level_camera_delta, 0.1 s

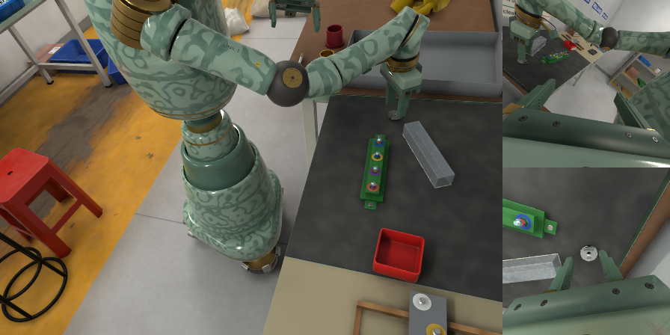R 259 638 723, 1 100 0, -21 0 98, 48. L 34 483 934, -3 28 -96, -95 -31 -6, 110. Base. Camera 682, -14 74 66, 98 18 0

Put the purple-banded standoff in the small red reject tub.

R486472470501500495500 L500500499500500500500 B500500500
